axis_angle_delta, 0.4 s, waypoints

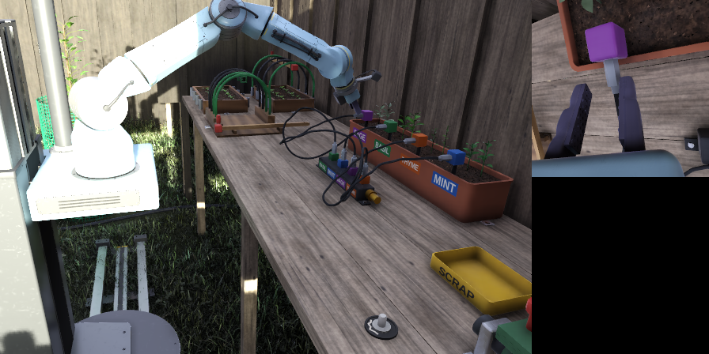R 811 76 160, 58 22 -79, 3 -97 -25, 28. Base. Camera 159 -1092 448, 27 89 -37, 96 -28 3

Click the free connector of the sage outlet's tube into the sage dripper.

position: -7.2 -1.2 9.3; rotation: -0.98 0.21 -0.06 0.4
base: 0.0 0.0 0.0
